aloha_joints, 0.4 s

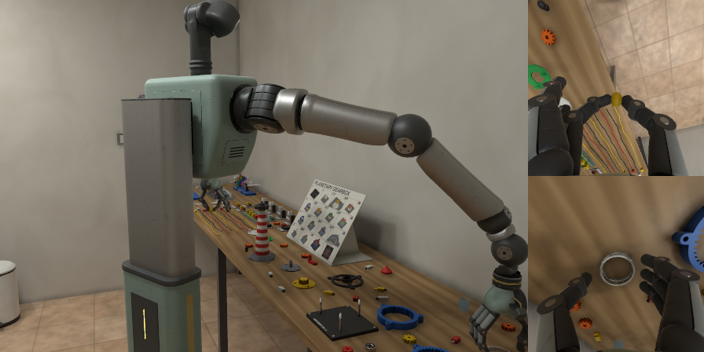R joints 66 76 -131 50 -31 30 -42, 278 -771 41, -1 0 -100, -57 82 1, 72, tips 0 -45 145, 23 44 147, 0 44 147, -23 43 147. L joints 93 58 -120 82 -63 5 60, 526 458 157, 0 0 -100, -59 81 0, 12, tips 0 16 144, 23 -77 145, 0 -13 146, -23 -78 145. Torso joints 843. Base. Camera -830 -944 602, 77 62 -15, 63 -78 -1
[1.625, 1.020, -2.099, 1.432, -1.094, 0.093, 1.051, 0.09, 0.000, 0.016, 0.144, 0.023, -0.077, 0.145, 0.000, -0.013, 0.146, -0.023, -0.078, 0.145, 1.156, 1.328, -2.282, 0.867, -0.544, 0.529, -0.728, 0.57, 0.000, -0.045, 0.145, 0.023, 0.044, 0.147, 0.000, 0.044, 0.147, -0.023, 0.043, 0.147, 0.843, 0.000, 0.000, 0.000]

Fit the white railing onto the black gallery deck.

[1.626, 1.021, -2.099, 1.433, -1.095, 0.093, 1.052, 0.00, 0.000, 0.004, 0.139, 0.023, -0.077, 0.145, 0.000, 0.006, 0.137, -0.023, -0.078, 0.145, 1.001, 1.290, -2.152, 0.803, -0.516, 0.538, -0.723, 0.57, 0.000, -0.046, 0.145, 0.023, 0.044, 0.147, 0.000, 0.044, 0.147, -0.023, 0.043, 0.147, 0.843, 0.000, 0.000, 0.000]
